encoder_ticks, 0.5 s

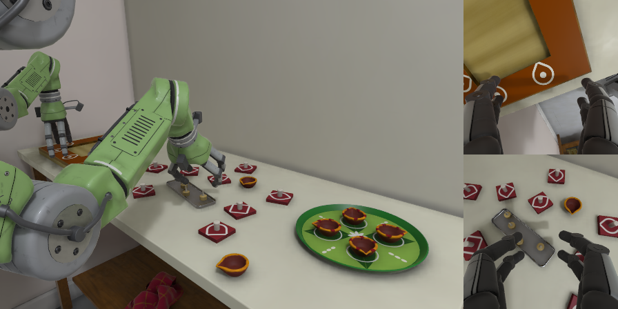R joints -16 -45 81 78 29 -91 113, 515 -61 73, 57 21 -79, 34 -94 0, 59, tips 18 -37 147, 18 38 147, -18 37 147, -18 -37 147. L joints 38 10 64 37 127 140 142, 482 509 67, 4 1 -100, -58 -81 -3, 126, tips 18 74 147, 18 -74 147, -18 -74 147, -18 74 147. Torso joints 613. Base. Camera -45 -538 360, 78 54 -31, 56 -83 -1
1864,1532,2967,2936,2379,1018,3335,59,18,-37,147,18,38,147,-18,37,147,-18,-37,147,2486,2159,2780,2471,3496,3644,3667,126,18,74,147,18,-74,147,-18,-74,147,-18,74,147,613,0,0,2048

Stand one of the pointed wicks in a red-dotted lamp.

1864,1563,2952,2906,2372,1035,3328,24,18,-21,146,18,21,146,-18,21,146,-18,-21,146,2486,2159,2780,2471,3496,3644,3667,126,18,74,147,18,-74,147,-18,-74,147,-18,74,147,613,0,0,2048
